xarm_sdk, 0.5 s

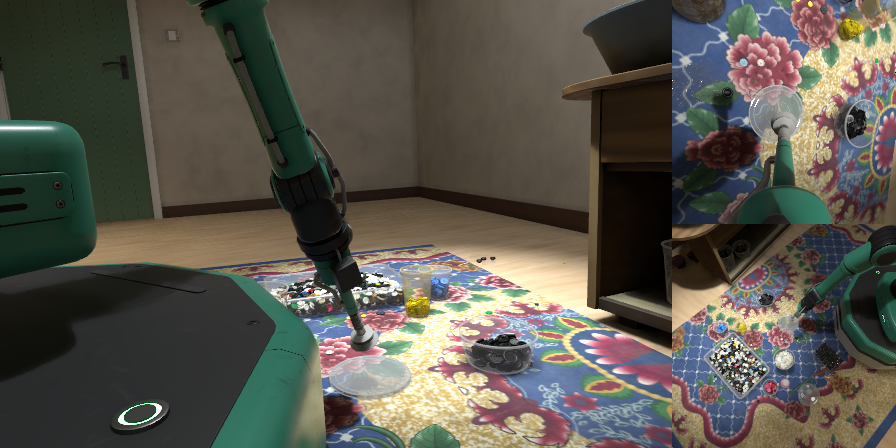R 537 -17 70, 41 -2 -91, 77 -53 36, 40. Camera -2 -359 350, 81 57 -15, 57 -82 -7
arm.set_servo_cartesian([537.2, -16.5, 70.5, 158.7, -12.0, 59.8])
arm.set_gripper_position(850)

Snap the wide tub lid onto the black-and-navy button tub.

arm.set_servo_cartesian([541.9, -14.9, 35.6, 164.4, -9.2, 59.2])
arm.set_gripper_position(0)
